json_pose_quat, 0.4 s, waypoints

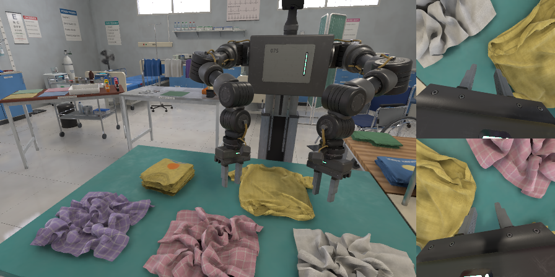R 649 -154 858, 13 0 -99, 72 -69 10, 41. L 644 128 858, 13 0 -99, -71 -70 -9, 40. Base. Camera 1306 -47 1277, -89 -25 -37, -27 96 0
{"right": {"position": [0.649, -0.154, 0.858], "rotation": [0.026, 0.917, 0.394, 0.061], "gripper": 0.041}, "left": {"position": [0.644, 0.128, 0.858], "rotation": [0.025, -0.919, 0.388, -0.061], "gripper": 0.040}, "base": [0.000, 0.000, 0.000]}

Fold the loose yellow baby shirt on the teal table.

{"right": {"position": [0.525, -0.224, 0.885], "rotation": [0.004, 0.972, 0.234, 0.014]}, "left": {"position": [0.500, 0.184, 0.886], "rotation": [0.001, -0.973, 0.230, -0.012]}, "base": [0.000, 0.000, -0.001]}
